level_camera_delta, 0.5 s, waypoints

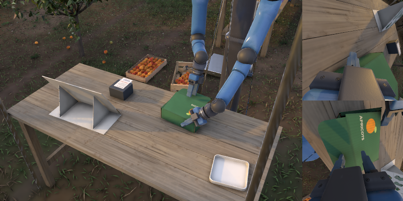R 209 987 1333, -22 93 -29, -56 -37 -74, 53. L 147 1051 1135, -76 65 11, -33 -51 79, 0. Base. Camera 1120, -2 61 79, 100 3 0

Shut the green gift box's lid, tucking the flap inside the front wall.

R502501500 L501500502 B500500500
